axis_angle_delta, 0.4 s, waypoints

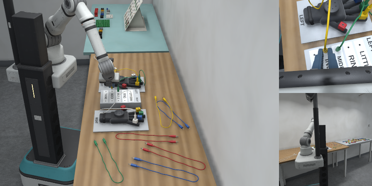R -75 -434 88, 57 9 -82, 18 -98 2, 11. Base. Camera -1698 -1009 1051, 84 21 -51, 25 -97 1

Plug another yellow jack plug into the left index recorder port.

position: 0.0 0.0 -1.1; gripper: 0.0
base: 0.0 0.0 0.0
